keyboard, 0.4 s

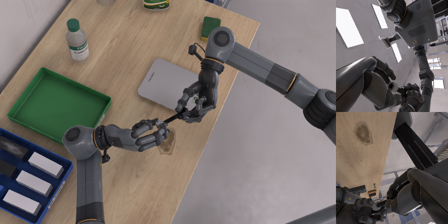R 113 969 481, -74 -1 -67, 47 70 -54, 7, tips 17 37 123, 25 61 124, 6 61 124, -14 43 57. L 50 971 437, 83 -1 56, -44 60 66, 36, tips 17 -21 123, 26 -73 125, 6 -73 125, -13 -40 66. Camera 1223, 7 89 44, 100 -8 0

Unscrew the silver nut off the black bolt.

R> d2 f2 s2 k39 l26 x7 L> w1 i39 j26
